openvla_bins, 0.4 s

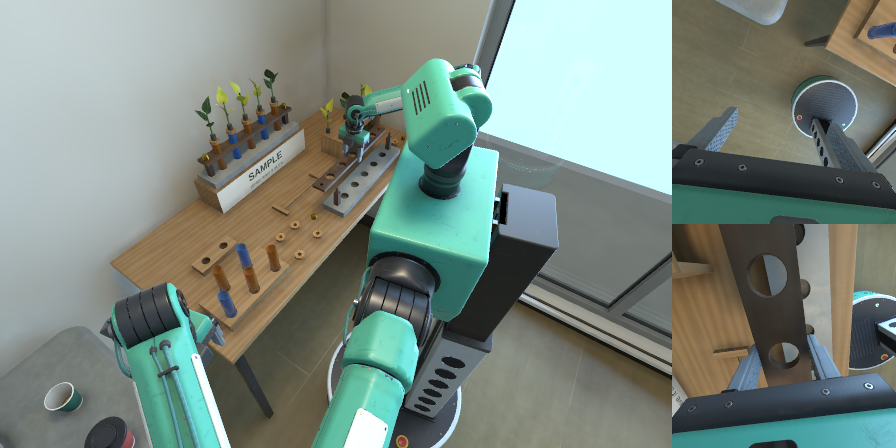R 66 -272 1395, -2 66 75, 84 42 -35, 53. L -240 258 611, 0 66 75, 35 -70 62, 110. Base. Camera 1852, 0 -66 -75

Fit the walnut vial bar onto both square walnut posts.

167 124 145 128 128 128 100 128 128 128 128 128 128 255 128 128 128
